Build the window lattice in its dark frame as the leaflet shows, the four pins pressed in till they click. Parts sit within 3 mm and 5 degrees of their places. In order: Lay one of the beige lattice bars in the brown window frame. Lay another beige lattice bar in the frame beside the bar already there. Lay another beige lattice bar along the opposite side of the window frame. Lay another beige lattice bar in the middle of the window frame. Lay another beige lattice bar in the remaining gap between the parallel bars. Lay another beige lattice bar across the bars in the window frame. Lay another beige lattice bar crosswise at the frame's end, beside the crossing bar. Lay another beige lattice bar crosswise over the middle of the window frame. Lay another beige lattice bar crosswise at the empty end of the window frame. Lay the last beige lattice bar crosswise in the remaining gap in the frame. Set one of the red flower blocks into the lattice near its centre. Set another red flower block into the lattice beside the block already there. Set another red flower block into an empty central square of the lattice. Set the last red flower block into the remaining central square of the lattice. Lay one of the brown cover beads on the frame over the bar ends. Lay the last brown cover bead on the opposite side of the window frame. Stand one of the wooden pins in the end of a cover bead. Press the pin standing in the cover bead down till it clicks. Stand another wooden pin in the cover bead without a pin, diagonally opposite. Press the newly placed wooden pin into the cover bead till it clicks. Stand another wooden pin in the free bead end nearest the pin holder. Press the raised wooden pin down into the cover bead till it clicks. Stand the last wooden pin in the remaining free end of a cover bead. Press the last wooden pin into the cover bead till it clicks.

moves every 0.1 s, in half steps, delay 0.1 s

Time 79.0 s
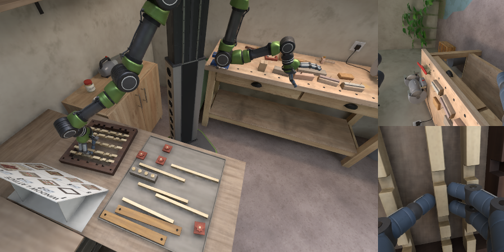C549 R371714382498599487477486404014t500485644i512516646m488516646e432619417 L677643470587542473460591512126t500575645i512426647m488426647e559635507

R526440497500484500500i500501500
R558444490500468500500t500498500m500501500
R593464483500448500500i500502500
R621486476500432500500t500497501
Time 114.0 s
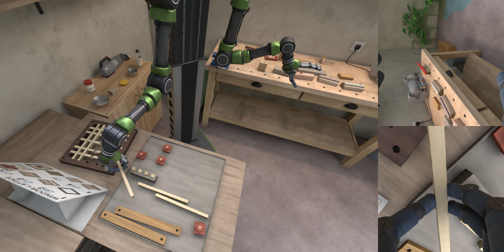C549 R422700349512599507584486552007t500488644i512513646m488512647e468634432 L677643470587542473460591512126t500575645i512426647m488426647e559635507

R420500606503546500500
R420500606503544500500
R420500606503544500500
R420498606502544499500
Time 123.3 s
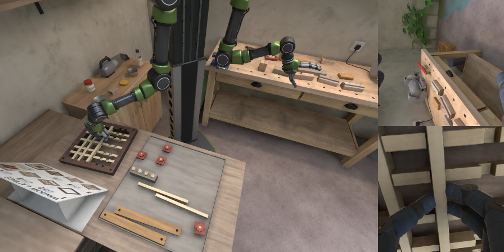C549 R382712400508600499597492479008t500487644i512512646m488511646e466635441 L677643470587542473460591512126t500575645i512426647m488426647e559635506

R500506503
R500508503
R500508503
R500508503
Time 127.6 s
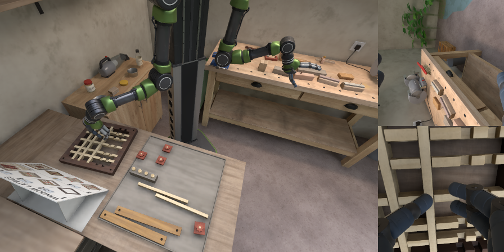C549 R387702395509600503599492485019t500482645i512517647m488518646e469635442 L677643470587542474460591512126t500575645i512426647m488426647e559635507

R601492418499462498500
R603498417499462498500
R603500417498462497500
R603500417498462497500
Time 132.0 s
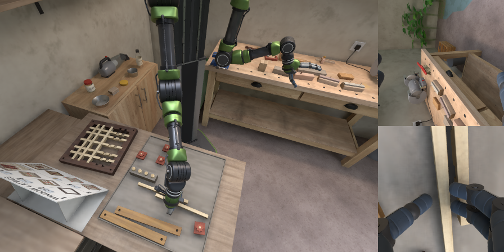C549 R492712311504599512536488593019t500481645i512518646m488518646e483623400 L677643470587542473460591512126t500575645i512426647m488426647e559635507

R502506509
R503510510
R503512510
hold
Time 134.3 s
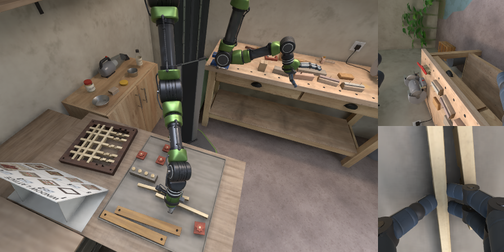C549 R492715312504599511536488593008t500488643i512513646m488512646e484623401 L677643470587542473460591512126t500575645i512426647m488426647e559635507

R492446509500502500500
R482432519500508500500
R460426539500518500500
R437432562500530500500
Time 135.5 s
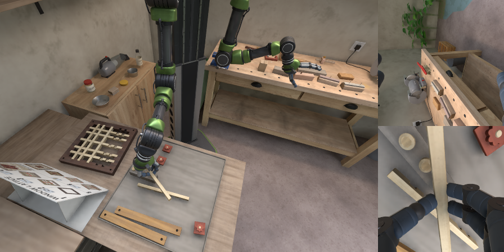C549 R459698343510599507578487562008t500488643i512513646m488512646e475635434 L677643470587542473460591512126t500575645i512426647m488426647e559635507

R402500595502546499500
R402500595502546499500
R402500595501546502500t500525486i500476488m500476487
R400500596501546502500
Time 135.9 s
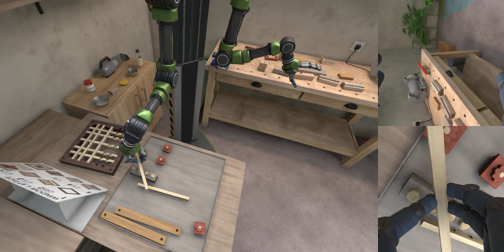C549 R442698359514599505592486538008t500488643i512513646m488512646e475636445 L677643470587542473460591512126t500575645i512426647m488426647e559635507

R400500596501546502500
R400500596502546499500
R402500595502546499500
R400500593500546500500
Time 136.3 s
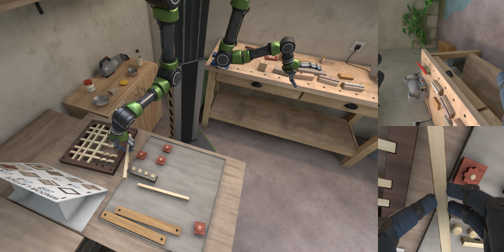C549 R424698376515599501598485511008t500488643i512513646m488512646e478636450 L677643470587542473460591512126t500575645i512426647m488426647e559635506

R407508588501542502500
R413520581501538502500
R432532563501530502500
R450540547501522502500
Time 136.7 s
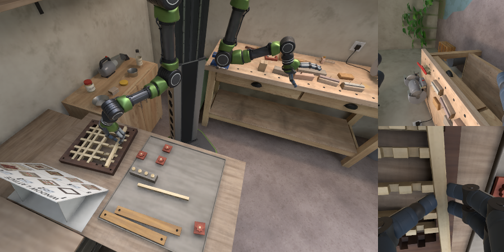C549 R408700390515599497598485486008t500488643i512513646m488512646e479636450 L677643470587542473460591512126t500575645i512426647m488426647e559635506

R473538527501514502500
R485530514
hold
R498506501500500500500
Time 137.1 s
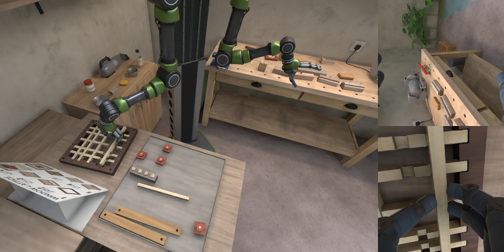C549 R403707395515599496596485478008t500488643i512513646m488512646e477636448 L677643470587542473460591512126t500575645i512426647m488426647e559635506

hold
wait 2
R501498502503498508500
R503498500505498513500
hold
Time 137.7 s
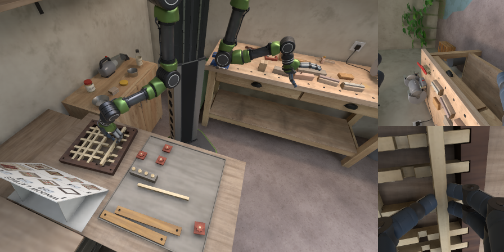C549 R403707395514599497597486478008t500488643i512513646m488512646e477636448 L677643470587542473460591512126t500575645i512426647m488426647e559635506

R501498502502498506500
hold
hold
hold
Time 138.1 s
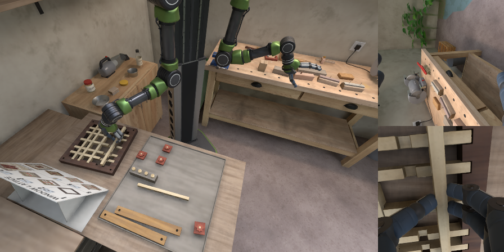C549 R404707395509600499597491479008t500488643i512513646m488512646e478636449 L677643470587542473460591512126t500575645i512426647m488426647e559635507

hold
R501502502
R501506502
R500510503t500525487m500475487
R498510501
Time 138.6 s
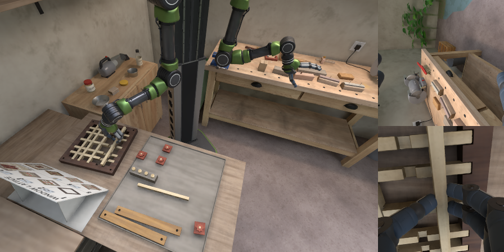C549 R404708395509600499597491479008t500488643i512513646m488512646e478636449 L677643470587542473460591512126t500575645i512426647m488426647e559635507

R498510501
R500512500
R500512500
R498512501
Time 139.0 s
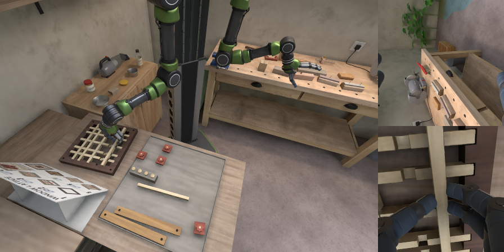C549 R404710395509600499597491479008t500488644i512512646m488512646e478636449 L677643470587542473460591512126t500575645i512426647m488426647e559635506

R498512501
R500512503
R500512503
R500514503
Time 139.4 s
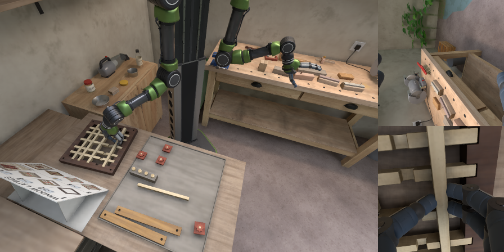C549 R404711395509600499597491479008t500488644i512512645m488512646e477636449 L677643470587542473460591512126t500575645i512426647m488426647e559635507

R498516501
R497510500
hold
R498500501
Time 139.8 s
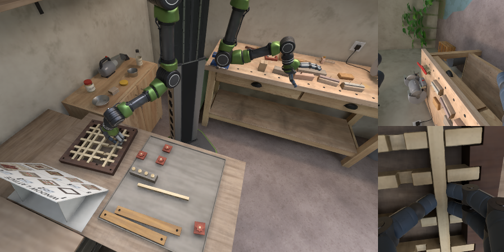C549 R404714395509600499597491479008t500488644i512512646m488512646e477636448 L677643470587542473460591512126t500575645i512426647m488426647e559635506

hold
hold
Rt500513494i500487495m500487494
Rt500500499i500499500m500499500
Rt500499500i500501500m500501500
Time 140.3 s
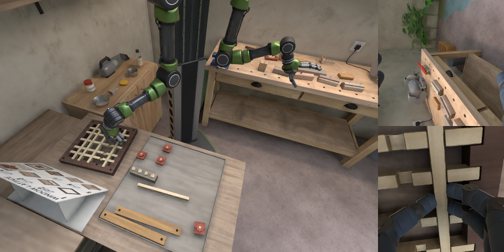C549 R404714395509600499597491479008t500487644i512513646m488512646e477636448 L677643470587542473460591512126t500575645i512426647m488426647e559635507

Rt500498500i500502500m500502500
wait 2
R498498501
R498494501
R498486501i500500499
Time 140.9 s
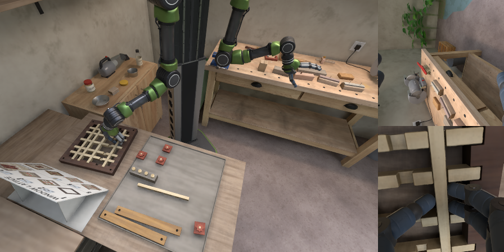C549 R404714395509600499597491479014t500485644i512515646m488515646e477636448 L677643470587542473460591512126t500575645i512426647m488426647e559635507

R501474502
R504456499500498500500
R511438491500494500500t500499500i500501500m500501500
R530432477500484500500t500498501i500502501m500502500
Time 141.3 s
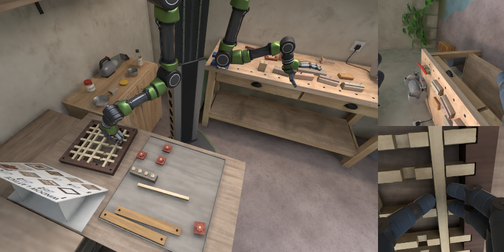C549 R404709394509600499598492480013t500485644i512515645m488515646e478636449 L677643470587542473460591512126t500575645i512426647m488426647e559635507

R553440454500470500500t500497501
R573458435499460498500
R582478426499454498500t500498501m500501501
R586492425500452497500
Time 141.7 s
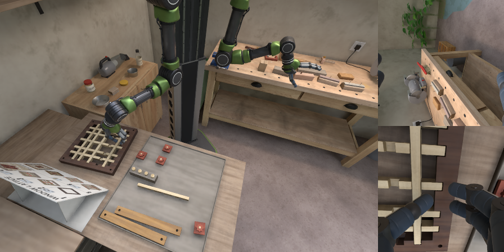C549 R413699386508600501600492497018t500482645i512517646m488517646e480635452 L677643470587542474460591512126t500575645i512426647m488426647e559635507

R586498422500452497500
R586500422499452498500
R586500422498452497500
R586500422498452497500
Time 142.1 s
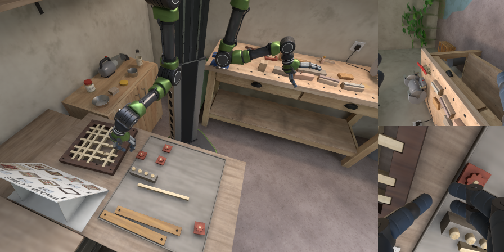C549 R428698373508600504596491526019t500481646i512517646m488517647e479635453 L677643470587542474460591512126t500575645i512426647m488426647e559635507

R586500422499452496500
R586500422500452497500
R585500423500452497500
R586498422499452498500
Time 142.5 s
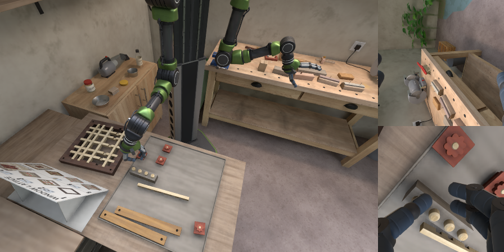C549 R443699359508599506585490552019t500481646i512517646m488517647e477636449 L677643470587542473460591512126t500575645i512426647m488426647e559635507

R585498423499452498500
R586498422499452498500
R585498423500452497500
R585498423500452497500
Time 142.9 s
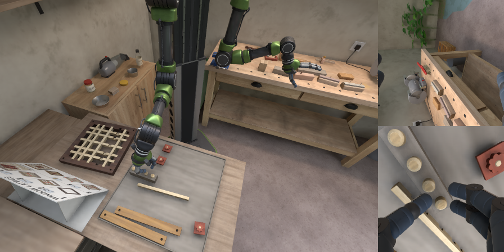C549 R459699345506599509566490574019t500481646i512517646m488517647e475635441 L677643470587542474460591512126t500575645i512426647m488426647e559635506

R585498423500452497500
R585506426500454497500
R580518430499456498500
R568530441499462498500
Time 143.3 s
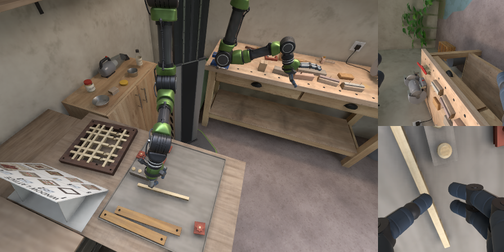C549 R473699332504599511542488590019t500481646i512517646m488517647e476634429 L677643470587542473460591512126t500575645i512426647m488426647e559635507

R553542454499472498500
R533542471499482498500
R517536486499490498500
R506522495
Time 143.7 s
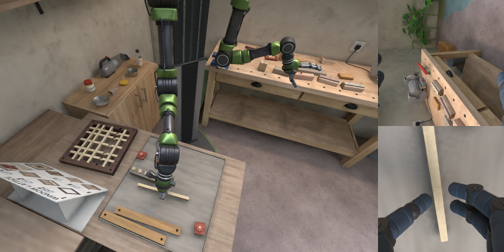C549 R482706324502599512526488596019t500481646i512517646m488517647e478631419 L677643470587542473460591512126t500575645i512426647m488426647e559635507

R500510500
R500502503499500498500
R500500503
hold
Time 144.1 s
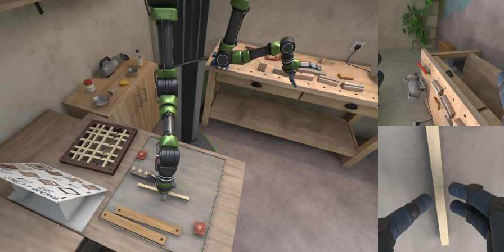C549 R483709324503599512525488596019t500481646i512517646m488517647e479631418 L677643470587542473460591512126t500575645i512426647m488426647e559635507

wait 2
R498504501
R500512503
R500520503
R500524503
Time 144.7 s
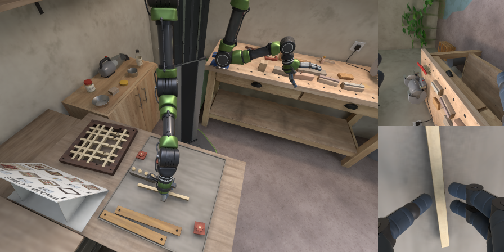C549 R483710324503599512525488596019t500481646i512517646m488517647e479631418 L677643470587542473460591512126t500575645i512426647m488426647e559635507

R498522501
R498518501
R500512500
hold
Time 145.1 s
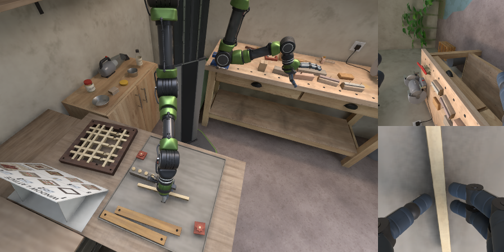C549 R483714324503599512525488596019t500481646i512517646m488517647e479630417 L677643470587542473460591512126t500575645i512426647m488426647e559635507

hold
R500500503
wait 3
Rt500504500i500497501m500495500
Rt500505500i500496501m500494500
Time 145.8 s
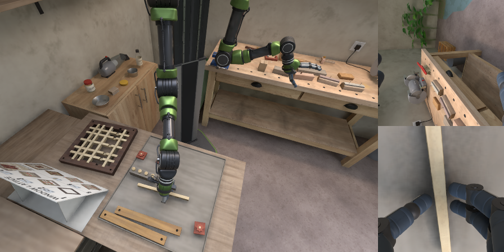C549 R483715324503599511525488596019t500481646i512517646m488517647e479630416 L677643470587542473460591512126t500575645i512426647m488426647e559635507

Rt500505500i500495500m500494500
Rt500505500i500494500m500494500
Rt500500499i500497499m500499499
Rt500512494i500491496m500489495
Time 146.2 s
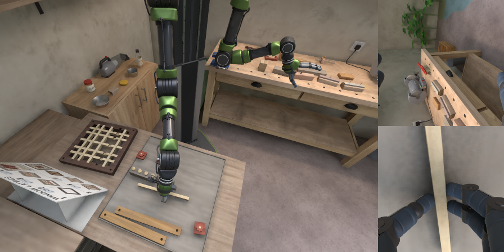C549 R483715324503599511525488596011t500485646i512513647m488513648e479630416 L677643470587542473460591512126t500575645i512426647m488426647e559635507

Rt500523487i500482491m500481490
Rt500532481i500476488m500475487
Rt500530482
Rt500529484i500476488
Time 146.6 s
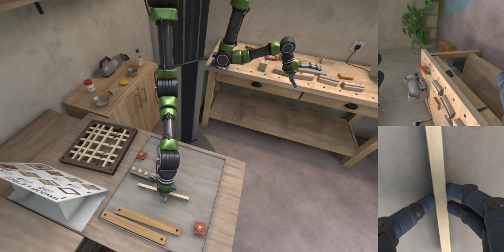C549 R483715324503599511525488596008t500487644i512512646m488512646e479630416 L677643470587542473460591512126t500575645i512426647m488426647e559635507

Rt500528484
Rm500475487
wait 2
R498484501
R498470501
R495446504500502500500
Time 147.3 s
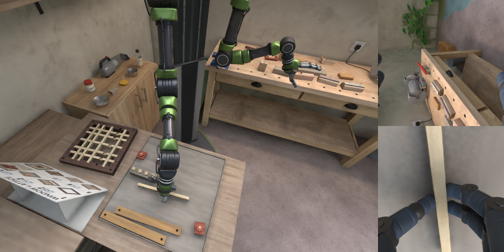C549 R483714324503599511525488596008t500487644i512512646m488512646e479630417 L677643470587542473460591512126t500575645i512426647m488426647e559635507

R487432513500506500500
R464426528500518500500
R438432544502530499500
R419452556503538500500
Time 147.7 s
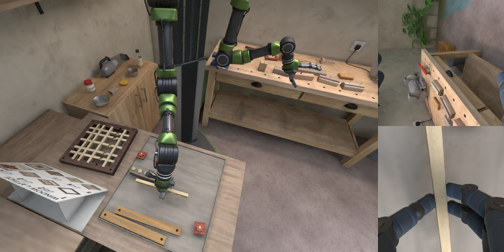C549 R481704325504599511529489595008t500487644i512512646m488512646e478632421 L677643470587542473460591512126t500575645i512426647m488426647e559635507

R410474560503542500500
R408492561503544500500
R407498563500546500500
R408500561500546500500
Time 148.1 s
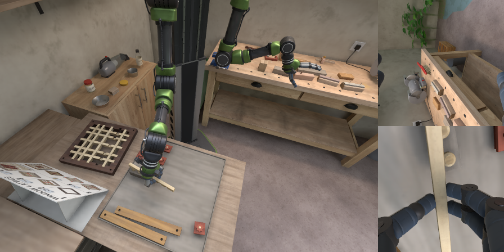C549 R466698335507599511551487585008t500487644i512512646m488512646e475634430 L677643470587542473460591512126t500575645i512426647m488426647e559635507

R408498564500544500500
R410498563503544500500
R408500564503544500500
R407498563501544502500
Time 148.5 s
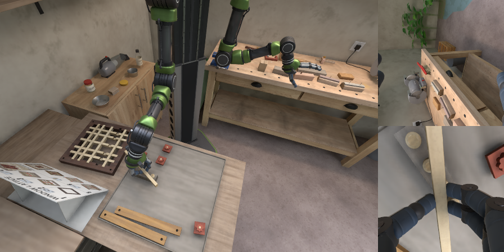C549 R450698345510599508572487568008t500487644i512512646m488512646e474635437 L677643470587542473460591512126t500575645i512426647m488426647e559635507

R407500563500544500500
R407498563500546500500
R407498563501546502500
R408500564503544500500
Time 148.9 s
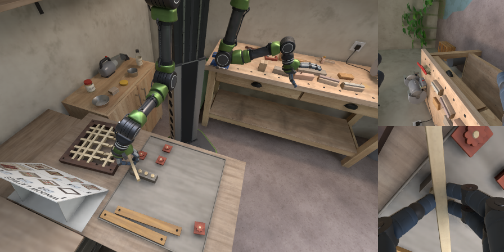C549 R434698356513599506588486546008t500487644i512512646m488512646e474635441 L677643470587542473460591512126t500575645i512426647m488426647e559635506

R408500564503544500500
R408500564502544499500
R410498563500544500500
R410498563500544500500
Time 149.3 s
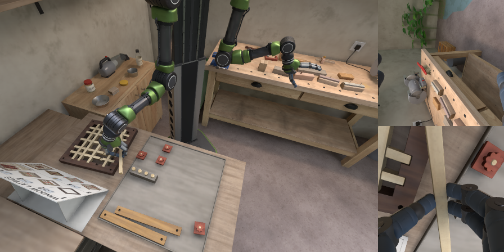C549 R418698366514599503597485521008t500487644i512512646m488512646e472635442 L677643470587542473460591512126t500575645i512426647m488426647e559635506

R410500563501544502500
R413508561501544502500t500527485i500475487
R419520556501540502500
R436534545500532500500
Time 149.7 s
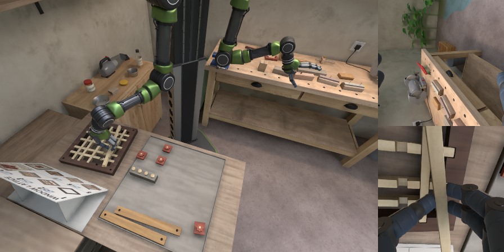C549 R402699377515599499599485495008t500487644i512512646m488512646e469635440 L677643470587542473460591512126t500575645i512426647m488426647e559635506

R452540533500522500500
R473538521500514500500
R487526510
R497514505501502502500
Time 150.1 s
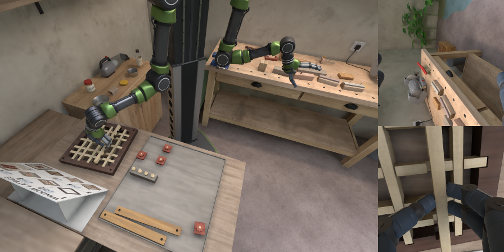C549 R392705383515599496596484479008t500487644i512512646m488512646e465634438 L677643470587542473460591512126t500575645i512426647m488426647e559635506

hold
hold
hold
hold
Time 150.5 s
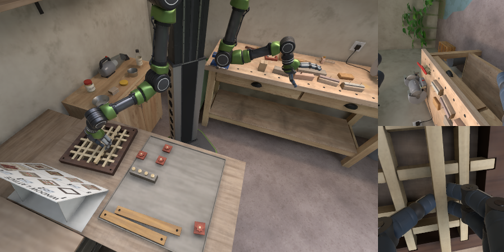C549 R392707383515599497596485478008t500487644i512512646m488512646e465634437 L677643470587542473460591512126t500575645i512426647m488426647e559635506

hold
R501500502504500505500
R503502500507500509500
R503506500
R503510500
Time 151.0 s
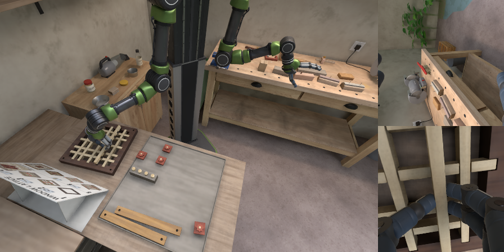C549 R392707383511599499597489478008t500487644i512512646m488512646e465634438 L677643470587542473460591512126t500575645i512426647m488426647e559635507

R501512502
R500512503
R500510503
R500510503
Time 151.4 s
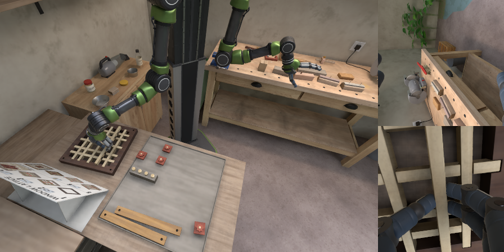C549 R392710383510599500597490478008t500487644i512512646m488512646e465634437 L677643470587542473460591512126t500575645i512426647m488426647e559635507

R500512503
R500516503
R498516501
R498512501
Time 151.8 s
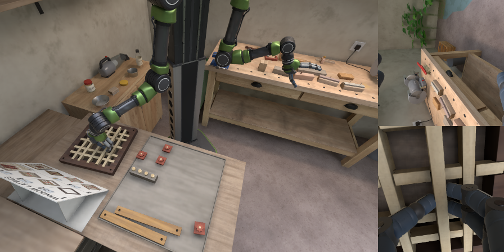C549 R392712383510599500597490478008t500487644i512512646m488512646e465634437 L677643470587542473460591512126t500575645i512426647m488426647e559635507

R500510503
R500510503t500526486i500475486m500474486
hold
hold
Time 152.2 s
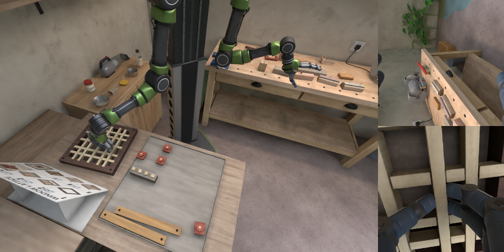C549 R392714383511599500597490478008t500487644i512512646m488512646e464634437 L677643470587542473460591512126t500575645i512426647m488426647e559635506

hold
Rt500521491i500481491m500480491
Rt500507497i500493497m500493497
Rt500499500i500501500m500501500
Rt500498499i500502500m500502500
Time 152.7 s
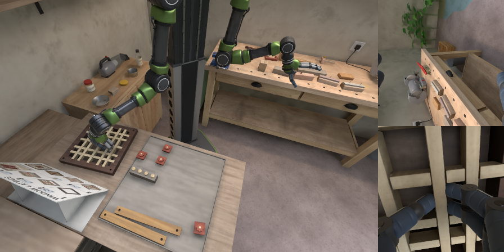C549 R392714383510599500597490478008t500486644i512512646m488512646e464634436 L677643470587542473460591512126t500575645i512426647m488426647e559635506

Rt500498500i500503500m500503500
hold
Rt500499500
R500494503t500500499
R501490502t500501500
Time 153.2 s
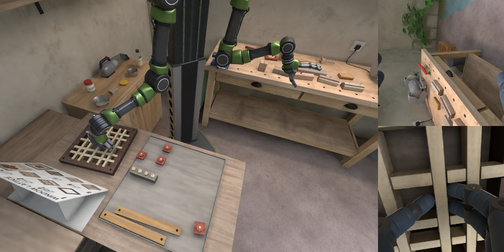C549 R392714383510599500597490478014t500484644i512515646m488515646e464634436 L677643470587542473460591512126t500575645i512426647m488426647e559635507

R501484502t500501500i500502500m500502500
R501478502t500499501
R500476503t500498501m500502500
R500476503
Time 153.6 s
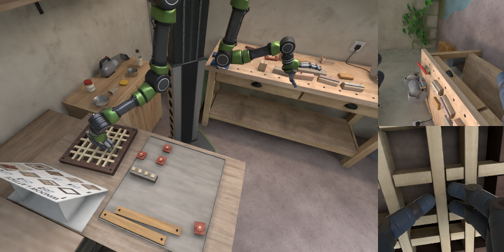C549 R392712383510599500597490478015t500484644i512517646m488516647e465634437 L677643470587542473460591512126t500575645i512426647m488426647e559635507

R500482503t500498501
R501490502
hold
Rt500499500
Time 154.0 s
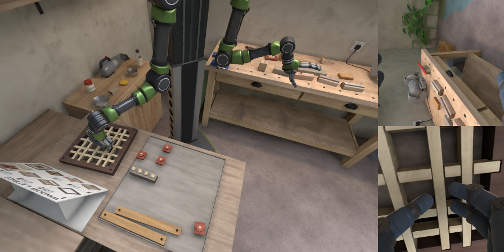C549 R392709384510599500597490478018t500482645i512517646m488517647e465634437 L677643470587542473460591512126t500575645i512426647m488426647e559635507

hold
R501496502t500495500i500504500m500504500
R510484500t500490500i500510500m500510500
R524470499
R551470493500502500500
